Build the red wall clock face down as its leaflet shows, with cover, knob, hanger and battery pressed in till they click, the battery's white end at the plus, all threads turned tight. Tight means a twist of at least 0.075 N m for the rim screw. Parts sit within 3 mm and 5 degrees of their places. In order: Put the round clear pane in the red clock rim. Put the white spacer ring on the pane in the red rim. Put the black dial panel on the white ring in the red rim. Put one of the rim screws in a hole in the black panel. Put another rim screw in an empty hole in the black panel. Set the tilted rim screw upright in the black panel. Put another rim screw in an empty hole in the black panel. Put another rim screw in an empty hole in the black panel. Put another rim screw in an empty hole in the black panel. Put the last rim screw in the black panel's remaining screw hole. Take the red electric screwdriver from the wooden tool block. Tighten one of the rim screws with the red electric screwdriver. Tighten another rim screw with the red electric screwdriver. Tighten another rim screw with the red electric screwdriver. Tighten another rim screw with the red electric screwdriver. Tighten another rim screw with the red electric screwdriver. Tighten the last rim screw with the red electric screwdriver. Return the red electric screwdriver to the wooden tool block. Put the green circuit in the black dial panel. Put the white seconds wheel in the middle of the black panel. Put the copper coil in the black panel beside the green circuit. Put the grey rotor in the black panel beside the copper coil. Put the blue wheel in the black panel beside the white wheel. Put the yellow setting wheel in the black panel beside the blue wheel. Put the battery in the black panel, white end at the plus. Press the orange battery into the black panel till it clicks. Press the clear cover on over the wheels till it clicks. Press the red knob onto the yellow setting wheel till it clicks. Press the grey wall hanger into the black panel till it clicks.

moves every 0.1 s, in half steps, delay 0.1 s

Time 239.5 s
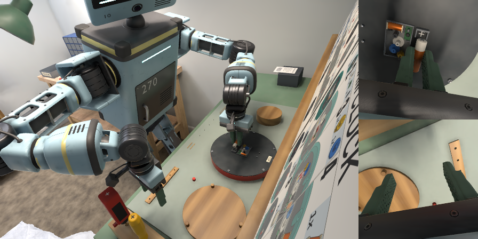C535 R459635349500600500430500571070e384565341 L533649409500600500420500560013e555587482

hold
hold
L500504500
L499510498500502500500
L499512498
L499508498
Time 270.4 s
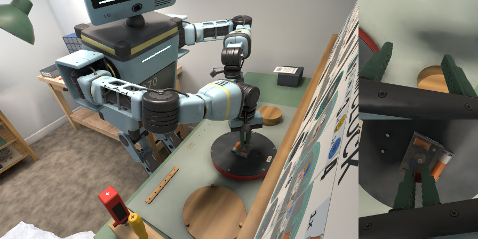C535 R541647407500600500400500500011e476574368 L541636463500600500561500579072e567573534

hold
hold
hold
R500504500
R500506500
R500510500
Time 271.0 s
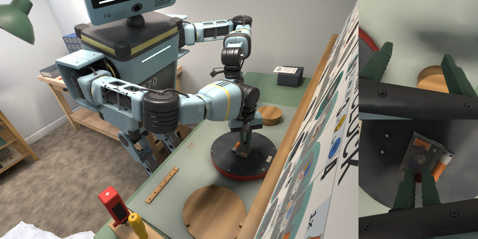C535 R541648407500600500400500500011e476574369 L541636463500600500561500579072e567573534

R500514500
R500518500
R500522500
hold
R501522502
hold
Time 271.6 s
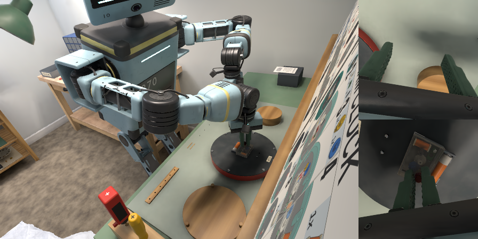C535 R541649407501600500400501500011e476574369 L541636463500600500561500579072e567573534

hold
R500518500
R500512500
R500506500
R500500500
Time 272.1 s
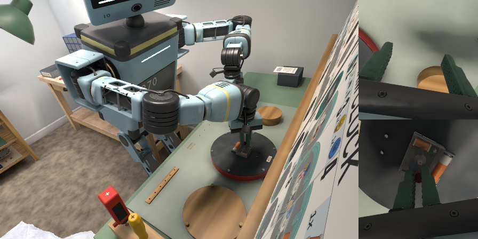C535 R541649407500600500400500500011e476575369 L541636463500600500561500579072e567573534

R500498500
R500496500
hold
hold
R500496500500500500510
hold
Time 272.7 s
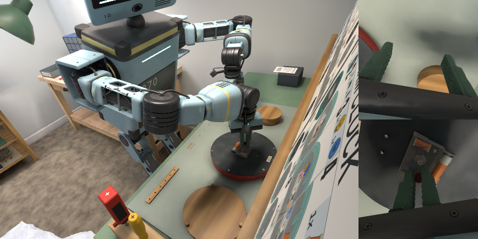C535 R541649407500600500400500500010e476574369 L541636463500600500561500579072e567573534

hold
hold
R500498500 L504504507500500500475
R500492500 L510510520500502500500
R493484495 L521518539500504500500
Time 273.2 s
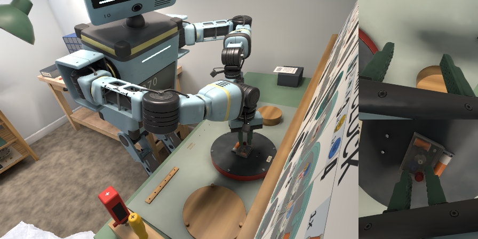C535 R541648407500600500400500500020e476574369 L541636464500600500561500579061e567573535

R480476486 L534526561500506500500e485498570
R463472469 L544532576500506500500e476496587
R444474454 L548532584500508500500
R431476440 L548534585499508498500
R421484434 L547542586500508500500
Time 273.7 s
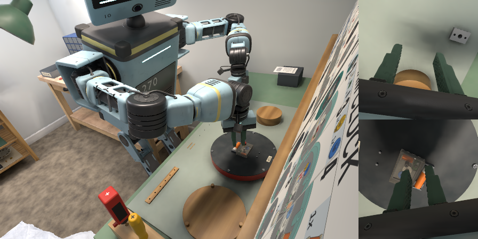C535 R531641399501600500400501500020e469569360 L552644482500600500566500575047e562573554

R417484431 L541544574500508500500
R417482431e411478446 L533546558502506499500
R421482434 L522540536
R425484437 L511528517500502500500
R436488447 L504516507
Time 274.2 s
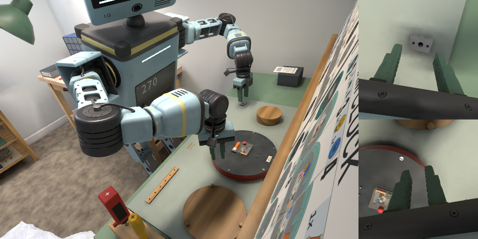C535 R510636381501600500400501500020e446564344 L560655498500600501570500572047e554574569

R457490461
R476496478
hold
R497500499
hold
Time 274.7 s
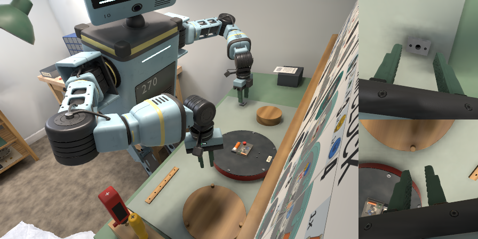C535 R502635373501600500400501500020e434564340 L561656499500600500570500571047e553574570

hold
L499504498
L498510501
L498516501499500498500
L498520501
L498522501
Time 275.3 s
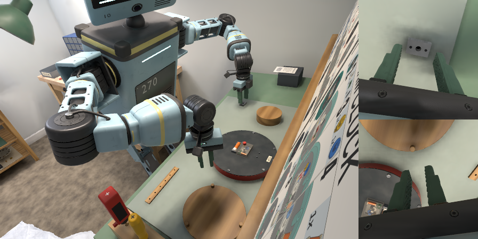C535 R501634373501600500400501500020e434563340 L560658498500600500570500571047e553575569

L498520501
L498516501
L500510500
hold
L500502500
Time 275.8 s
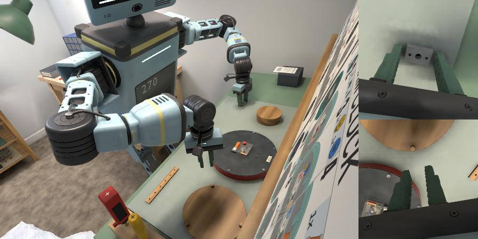C535 R501634373501600500400501500020e434564340 L560663499500600500570500571047e554576569

L500502500500500500460
L500500500500500500460
L500500500500500500460
L500500500500500500490
L500500500500500500490
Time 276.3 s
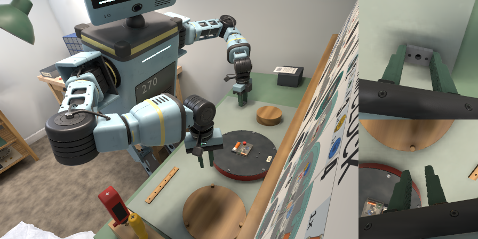C535 R501634373501600500400501500020e434564340 L560663499500600500570500571035e554576569

L500500500500500500490
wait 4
L500494500
L501484497
L499468494
L498454487500498500500
L497444470
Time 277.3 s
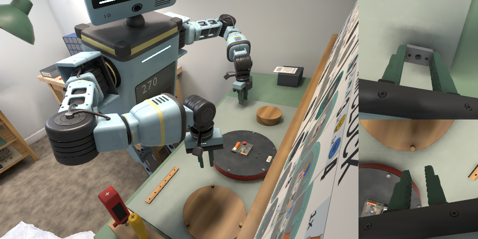C535 R501634373501600500400501500020e434564340 L560658498501600500570500571035e554575569

L495440449501498502500e524486464
L491452427501498502500e538490437
L489468410500496500500
L488484399500496500500
L489492392500496500500
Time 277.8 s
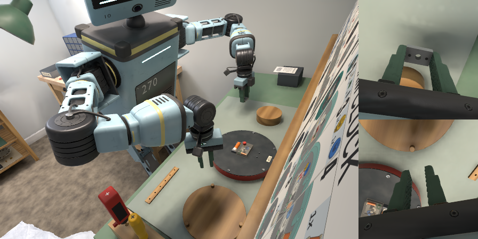C535 R501634373501600500400501500020e434564340 L558646477500600500568500574035e563574552

L488500393500496500500
L488500393
L488500393499496498500e513504391
L488500393e505502391
L488498393500496500500e496506393
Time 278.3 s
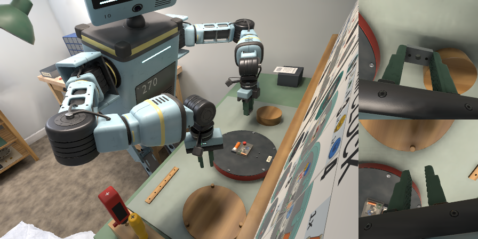C535 R501634373500600500400500500020e434564340 L555646448501600500565499576035e568576522

L488500393498496501500e489508396
L488502393498496501500e483508397
L489498392497496499500e475504399
L488498393499496498500
L488500393
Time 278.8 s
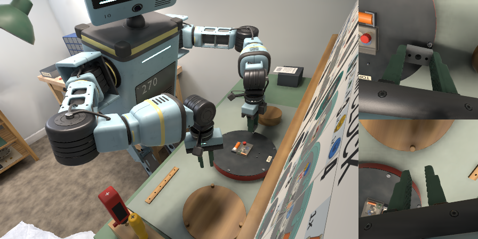C535 R501634373501600500400501500020e434564340 L552645421500600500562500578035e565577499

L489508396499498498500
L492512406497496499500
L493520427
L495524453
L500522478
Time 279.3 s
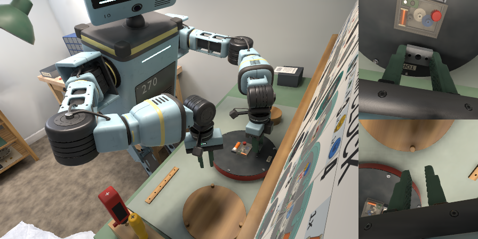C535 R501634373501600500400501500020e434564340 L549649397500600500560500580035e552580474

L503516492
L502508499500498500500
hold
R500500500
hold
L501502502
